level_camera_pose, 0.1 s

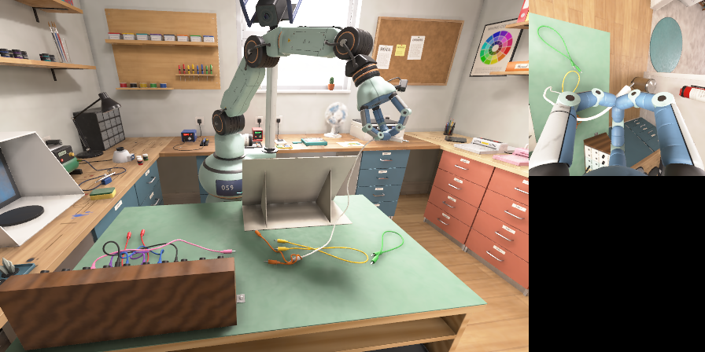R 309 127 571, 35 84 -42, -33 -30 -89, 1, tips 0 -9 133, 5 3 130, -8 7 134. Base. Camera 1339, 0 38 93, 100 -1 0
R577532393535584458467470411001t500500500i500500500m500500500 B500500500

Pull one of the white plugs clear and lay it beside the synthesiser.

R569537385526584452450469419000t500506496i497498498m508494494
